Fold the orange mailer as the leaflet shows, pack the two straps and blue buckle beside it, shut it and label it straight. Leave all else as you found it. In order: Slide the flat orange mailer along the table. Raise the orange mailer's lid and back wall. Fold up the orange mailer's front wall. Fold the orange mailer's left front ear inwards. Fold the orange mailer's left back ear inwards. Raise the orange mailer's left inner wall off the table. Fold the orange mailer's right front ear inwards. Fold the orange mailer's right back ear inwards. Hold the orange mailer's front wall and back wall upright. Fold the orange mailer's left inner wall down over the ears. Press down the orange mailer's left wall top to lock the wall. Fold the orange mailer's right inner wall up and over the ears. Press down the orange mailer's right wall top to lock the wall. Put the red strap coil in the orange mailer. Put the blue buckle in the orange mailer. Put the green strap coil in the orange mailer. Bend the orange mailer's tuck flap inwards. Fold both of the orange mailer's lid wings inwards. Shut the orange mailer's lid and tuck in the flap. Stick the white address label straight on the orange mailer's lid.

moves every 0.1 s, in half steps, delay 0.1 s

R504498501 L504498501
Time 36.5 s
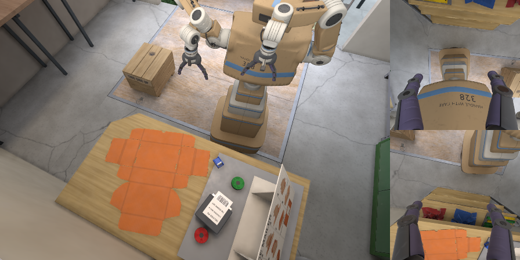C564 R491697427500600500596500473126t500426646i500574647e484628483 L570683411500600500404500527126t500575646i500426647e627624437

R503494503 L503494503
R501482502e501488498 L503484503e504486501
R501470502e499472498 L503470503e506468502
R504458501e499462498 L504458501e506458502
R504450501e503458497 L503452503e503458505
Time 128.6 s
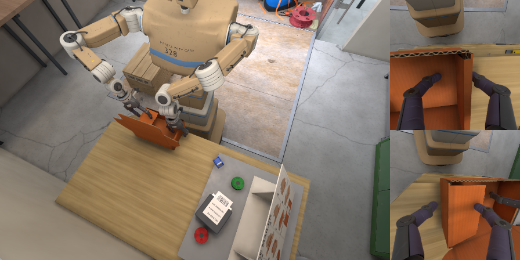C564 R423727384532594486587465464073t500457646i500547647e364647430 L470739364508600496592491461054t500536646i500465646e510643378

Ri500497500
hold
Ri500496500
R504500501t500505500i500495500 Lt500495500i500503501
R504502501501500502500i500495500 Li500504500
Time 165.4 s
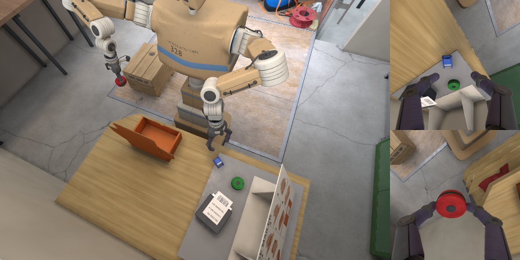C564 R388710435491599495547500412053t500457646i500527646e365620478 L518711335515596475586500551063t500540646i500461647e554618361

B499496490
hold
hold
hold
hold
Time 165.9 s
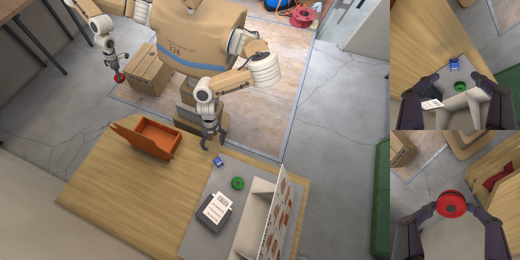C564 R387709437490599495546500411053t500457646i500527646e365620481 L515711335514596475587500550063t500540646i500461647e551618361

R508498488501488498500 Lt500502500i500498500
R519498468499474496500 Lt500507500i500492500
R533498443498454493500 Lt500507500
R543500421498436493500
R548502410496426493500
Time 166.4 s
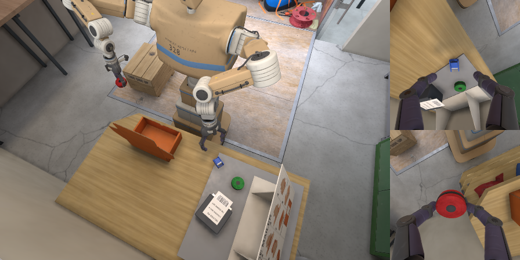C564 R394710422498600493577497436053t500457646i500527646e367620471 L515711336514596475587500550077t500547646i500453647e551618361

R552502404492422492500e526500430
R552500404490422493500e529500433
R551500406487422494500e530506436
R550500404483422493500e532510436
R550500404483422495500
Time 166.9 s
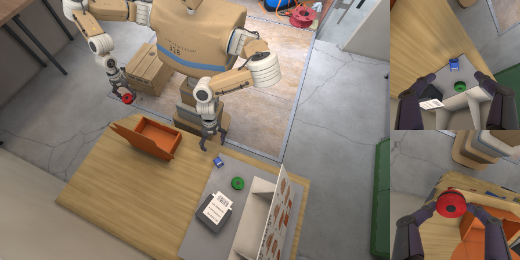C564 R407711398512598487599488499053t500457646i500527646e375621452 L515711336514596475587500550078t500547646i500453647e551618361

R549502406480424497500
R550502404476424497500t500512499i500482495
R550500404474424497500
R549504408473426499500 L501498502
R540516422477440500500 L502502499
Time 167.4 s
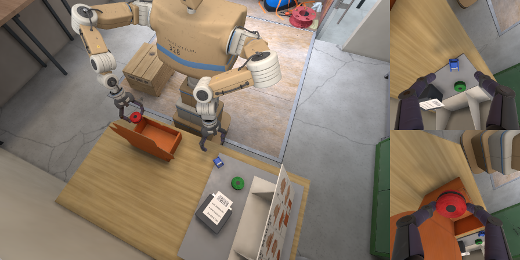C564 R421713371526595481574492566053t500457646i500527646e387626436 L515711335514596475587500550078t500547646i500453647e551618361

R532530438481454501500 L506508493500498500500
R521550462485474500500 L508518486
R513564485492492500500 L510526480500498500500
R505570497 L511532474500496500500
R502566501 L514534471498496499500
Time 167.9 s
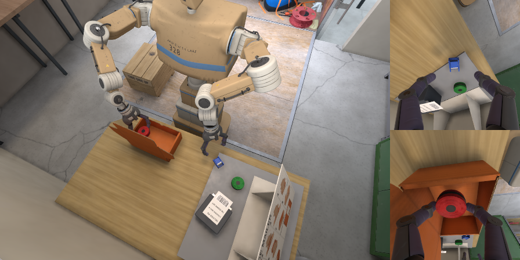C564 R427728361531593479557500582053t500457646i500527646e394638428 L517717330515596476586500552078t500547646i500453647e551622359

R501552502 L514534473498496499500
R499540504 L513532475500496500500
R499522504 L509522482
R499510504 L505514489498498501500
R499502504
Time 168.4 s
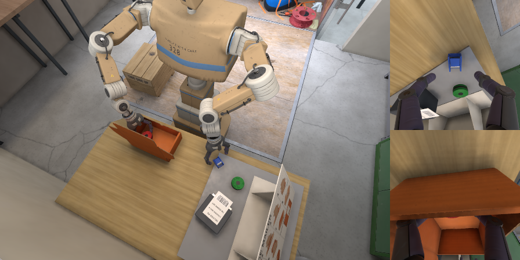C564 R427738361531593478558500582053t500457646i500527646e394645426 L520726323516596475584500554078t500547646i500453647e552628356

hold
hold
R499496504500498500500
hold
hold
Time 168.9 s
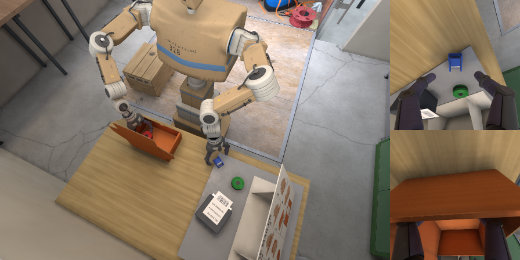C564 R427738361531593479557500582053t500457646i500527646e395645426 L520725323516596475584501554078t500547646i500453647e552629356

hold
hold
R499498504 L499496504
R496498505 L496496505
hold
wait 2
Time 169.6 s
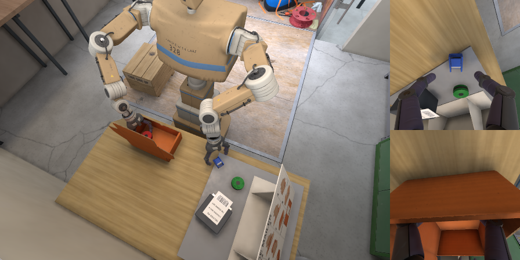C564 R427738362531593479557500582053t500457646i500527646e394645426 L520725324516596475584501554078t500547646i500453647e551629356

Rt500507499i500489497 L501512502t500495500i500505500
Rt500501500i500498500 L502526501500502500500
R501496504t500498500i500502500 L502536499i500505500e499540489
R499492504t500497500i500504500 L502540499500502500500t500496500i500505500e501548488
R499476504t500493500i500511500 L502538501t500496500i500505500e498540491
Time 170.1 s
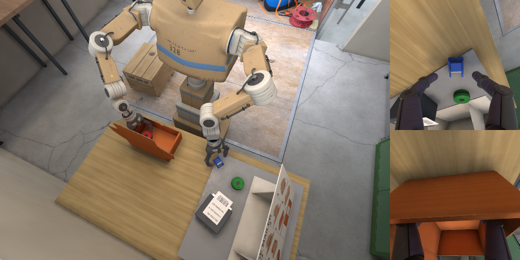C564 R426737362531593479557500582059t500454646i500530647e394645427 L521735323516596475585500553066t500541646i500459647e551636354

R498458506t500488500i500522500 L502526501t500496500i500505500e495530495
R496440507t500493500i500518500 L501512502t500495500i500505500e499526496
R494426507t500501500i500511500 Lt500495500i500505500e503520497
R496424507t500505500 L499498504t500495500i500505500
R496428505 Lt500495500i500505500
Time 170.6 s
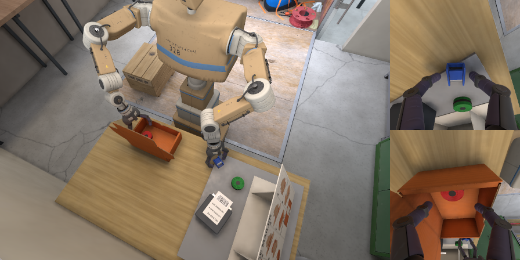C564 R426722362531593478557500582083t500449646i500548647e392634430 L521738323515596475585500553053t500535646i500465647e552641353

R496446505t500502500 Lt500495500i500505500
R498466506 Lt500495500i500505500
R499484504 Lt500495500i500505500
Lt500495500i500505500
Lt500494500i500505500
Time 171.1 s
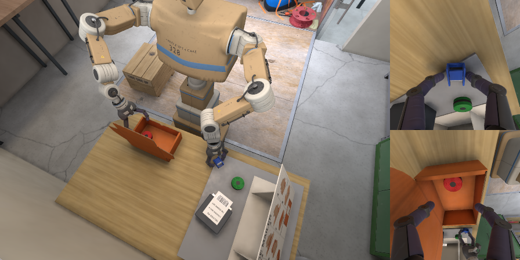C564 R425714363531593479557500582081t500451646i500548647e392629432 L521738323515596475585500553039t500528646i500472647e552641353

Lt500494500i500505500
R501496504 Lt500494500i500505500
Lt500499500i500501500
Lt500495498i500508498
Lt500491496i500514495
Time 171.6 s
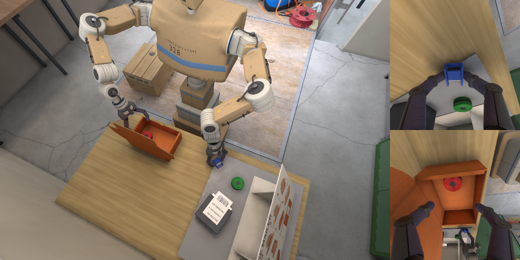C564 R425714363531593479557500582081t500451646i500548647e392629432 L521738323515596475585500553032t500524647i500475647e552641353

Lt500488496i500518494
hold
R499498504t500505500i500495500
R491494510501502498500t500511500i500489500 L501490502
R479486515500504494500t500511500i500489500 L499480504
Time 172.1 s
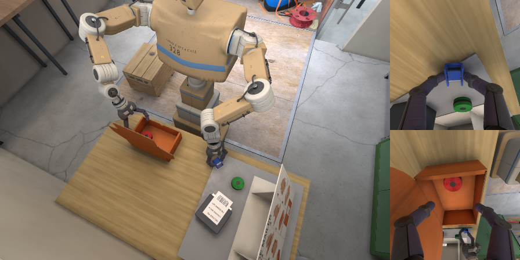C564 R424713363531593479558500582073t500455646i500544647e391629432 L521737323515596475585500553030t500522646i500476646e553641354

R464478525499506487500t500508500i500488500 L498460506
R451472534501508482500t500511500i500488500 L496442507
R443468540502510480500t500504500i500497500 L490428512501504498500
R443466542503510480500t500505499i500493499 L483424516502512499500e490446514
R443468540503510480500t500505500i500495500 L464432523506528500500e483440518
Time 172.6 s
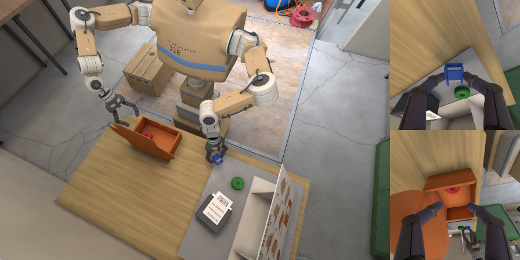C564 R412706371543587476563489577048t500467646i500532647e377628445 L518722325514596475587500550030t500522646i500476646e554631356

R449470536503508482500t500504500i500494499 L446444529510544501500e472454517
R461478527502506486500t500508499i500489498 L431458533512558501500
R476484518503504490500t500502500i500497500 L422466534512568503500
R491490510i500501500 L415468537511574505500
Ri500504501 L413474538509576505500
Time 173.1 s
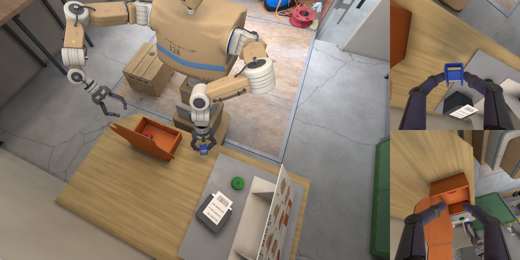C564 R402701377552582476565480573035t500473646i500525646e371629453 L496710334498598482599500488030t500522646i500476646e547622359

L412482542509576507500
R501498502 L411490544508576508500
L409496545505576512500
Ri500501500 L406502547501574513500
L405506544496574515500
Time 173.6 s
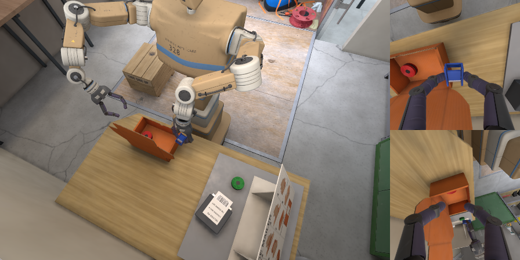C564 R402701377552582476565480573037t500473646i500527646e371629453 L469710346481598494566508426030t500522646i500476646e535622362

L404508538491570518500
L404512533484568520500e453516512
L409518529480564521500
L427530523482552520500
L448542515487534515500
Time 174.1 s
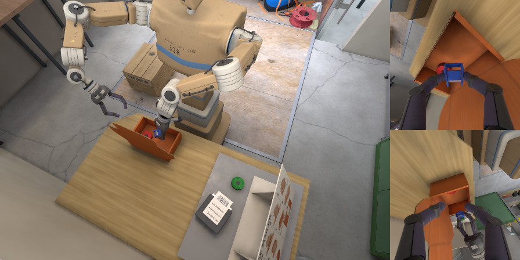C564 R402701378552582476565480573037t500473646i500527646e371629453 L446715354463593497517503401030t500522646i500476646e523628364

L469558508492518508500
L487568503
L496568499
L501562498
L504548499499500502500
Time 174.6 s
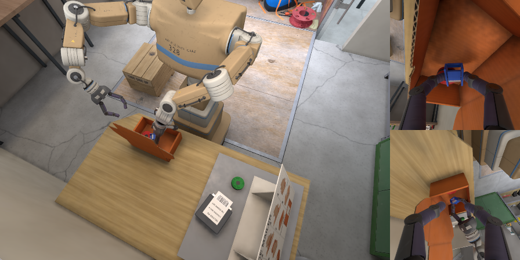C564 R402701377552582476565480573037t500473646i500527646e371629453 L440734354460592497508500400030t500522646i500476646e517641364

L504534501
L504522501
L504510501
L504508501
L504508501
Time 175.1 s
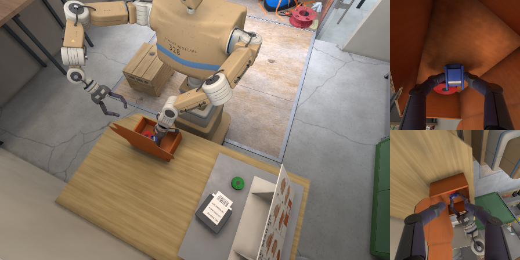C564 R402701378552582476565480573037t500473646i500527646e371629452 L440737354459591497508500400030t500522646i500476646e517645363

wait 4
R504496499
hold
hold
R504498501
hold
hold
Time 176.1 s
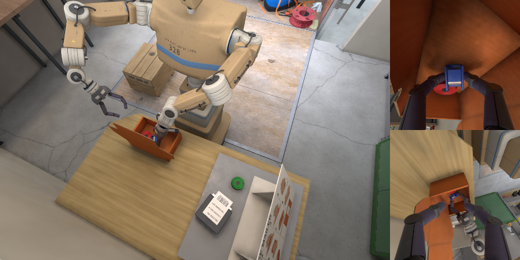C564 R402701377552582476565480573037t500473646i500527646e372629452 L440738354459591497508500400030t500522646i500476646e517645363

L506504500t500491497i500514496
L506502500499502498500t500492498i500512497
L507498498500508494500t500493498i500510498
L509496496499512489500t500494498i500509498
L505498497499518483500
L501500498498524477500t500495498i500509498e445514534
R503496503 L500498500498522479500t500495499i500508498
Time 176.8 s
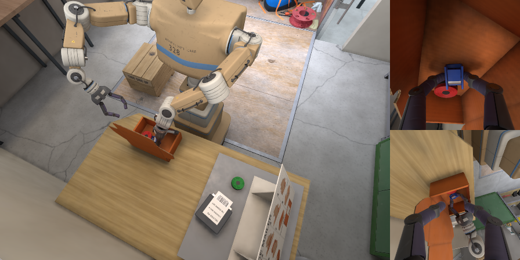C564 R402701377552582476565480573037t500473646i500527646e371629452 L441738353469595500496499400031t500523646i500475646e510645368

L499500504499518483500e449526540
L501500502499512489500
L503502503
hold
L504502501
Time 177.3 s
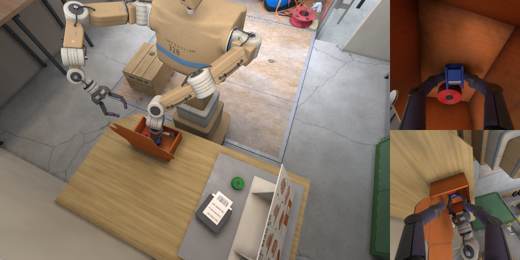C564 R402701377552582476565480573037t500473646i500527646e372629452 L440739353480598503484500401031t500523646i500476646e503648374

hold
hold
hold
hold
L506496502
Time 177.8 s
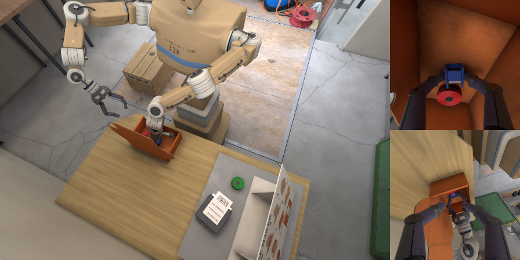C564 R402701377552582476565480573037t500473646i500527646e372629452 L440739353480598503484499401031t500523646i500476646e503649374

L510496503
hold
hold
L506498502
hold
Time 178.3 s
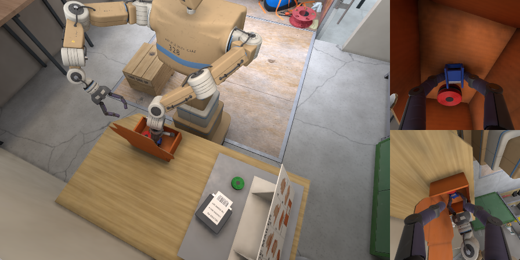C564 R402701377552582476565480573037t500473646i500527646e371629452 L441739353480598503484499401031t500523646i500476646e504648373

Lt500495499i500506499
Lt500498499i500503499
L504494501t500501500i500499500
Lt500503500i500498500
L505492504t500505500i500496500
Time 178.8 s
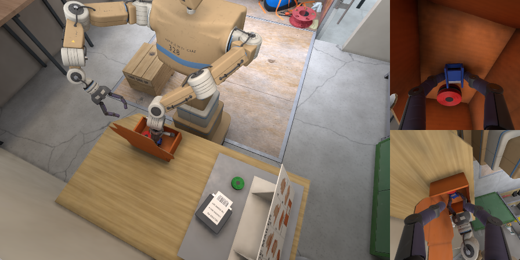C564 R402701377552582476565480573037t500473646i500527646e371629452 L441739353480598503484499401034t500525646i500474647e504648373

L507474504501498502500t500514500i500487500
L508452502502496507500t500524500i500476500
L510432501502494509500i500480500
L512418501501492511500
L524420494504486509500
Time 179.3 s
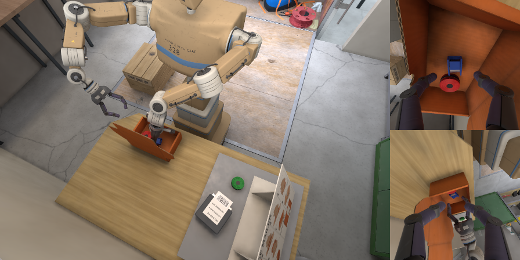C564 R402701377552582476565480573037t500473646i500527646e372629452 L443723353472596502490499401081t500549646i500452647e512638368

L539432486505476505500
L562456472508460500500
L589478456511444497500
L604494448512436495500
L611500444512430495500
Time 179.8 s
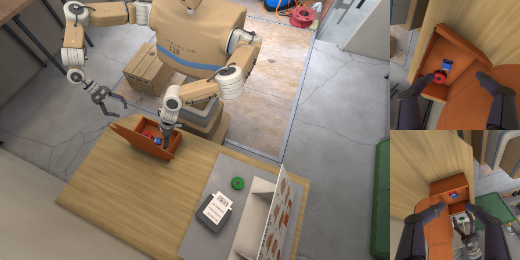C564 R402701377552582476565480573037t500473646i500527646e372629452 L461715343472596497531506405082t500550646i500451647e532633359

L611504446510430494500
L609504445507426491500
L602504447503426488500
L597504448499426487500
L595504450496426486500e518490501
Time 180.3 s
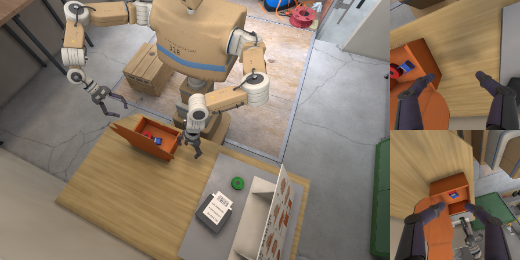C564 R403701377552582476565480573037t500473646i500527646e371629452 L490717328485598487586506449082t500550646i500451647e550635355

L594504452491426487500e505482504
L597506448489424489500
L598510446486426490500e509506498
L599516442485430494500e507506498
L600518441483434495500e509514496
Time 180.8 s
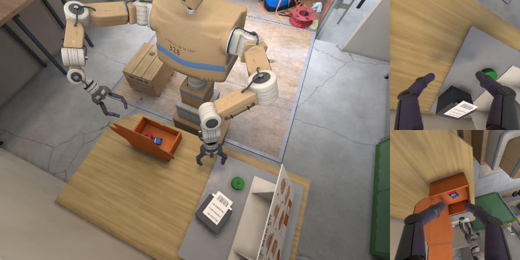C564 R403701377552582476565480573037t500473646i500527646e371629452 L517720312509596475599496516083t500550646i500451647e555633355

L602518441483434495500e508526494
L599518442480438497500e508528494
L577514453482452499500e504530493
L549508472488470499500
L527504487492484498500
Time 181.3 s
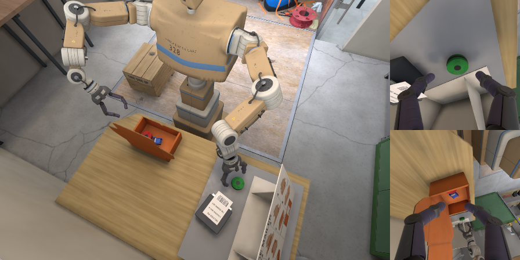C564 R403701377552582476565480573037t500473646i500527646e371629452 L541725298525592469578499562082t500550646i500451647e558639354

L509498498496494499500
hold
L499496504
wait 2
L499498504
L497498503
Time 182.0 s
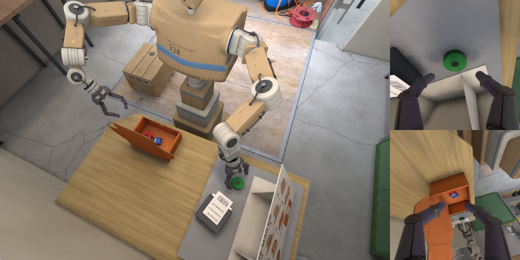C564 R403701377552582476565480573037t500473646i500527646e371629452 L542725297526591469577500564083t500550646i500451647e558640354

L497498503
hold
hold
L501512502t500495500i500505500
L504528499
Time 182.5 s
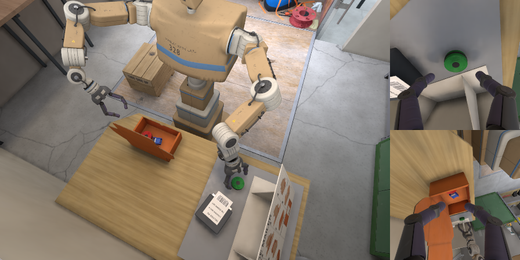C564 R403701377552582476565480573037t500473646i500527646e371629452 L541726297526591469577500564082t500550646i500451647e558641353

L505536497i500505500
L504540499t500498500i500505500
L504534499i500505500
L504526501t500499500i500505500
L501512502t500497500i500505500
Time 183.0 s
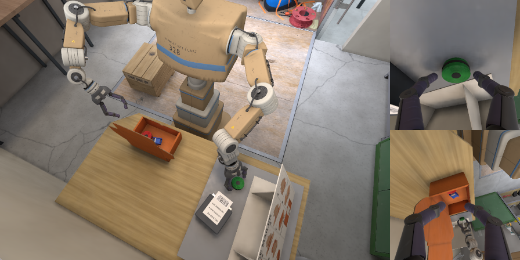C564 R403701377552582476565480573037t500473646i500527646e371629452 L542736296526591469577500564070t500545646i500458647e556647353

Lt500496500i500505500
Lt500496500i500505500
Lt500496500i500505500
Lt500495500i500505500
Lt500495500i500505500
